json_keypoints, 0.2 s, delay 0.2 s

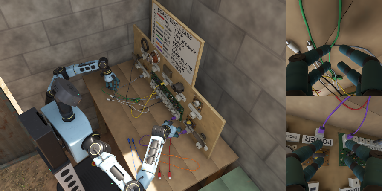R 496 -368 158, 71 13 -69, -18 98 0, 39, tips 19 -28 131, 19 28 131, -19 28 131, -19 -28 131. L 506 218 44, 9 -34 -93, 97 25 0, 14, tips 19 16 130, 19 -14 129, -19 -14 129, -19 14 129. Base. Camera -159 -811 1318, 45 49 -75, 73 -68 0
{"right": {"points": [411.3, -383.8, 241.0, 501.5, -397.4, 157.5, 491.1, -338.9, 157.8], "thumb": [18.8, -27.8, 130.5], "index": [18.6, 27.8, 131.0], "middle": [-18.6, 28.0, 130.9], "ring": [-18.6, -28.1, 130.9]}, "left": {"points": [495.8, 258.9, 156.4, 522.8, 221.9, 44.2, 490.0, 213.5, 44.2], "thumb": [18.7, 16.1, 130.0], "index": [18.6, -13.9, 129.5], "middle": [-18.6, -13.8, 129.4], "ring": [-18.6, 14.1, 129.5]}, "base": [0.0, 0.0, 0.000]}

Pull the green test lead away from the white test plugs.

{"right": {"points": [411.3, -383.7, 241.0, 501.5, -397.4, 157.6, 491.1, -338.8, 157.8], "thumb": [18.8, -27.6, 130.4], "index": [18.6, 28.3, 130.9], "middle": [-18.6, 27.8, 131.0], "ring": [-18.6, -27.6, 130.9]}, "left": {"points": [496.0, 254.2, 132.9, 528.6, 219.7, 20.7, 488.1, 207.4, 20.7], "thumb": [18.7, 19.3, 130.9], "index": [18.6, -19.5, 130.7], "middle": [-18.6, -18.8, 130.6], "ring": [-18.6, 18.8, 130.7]}}
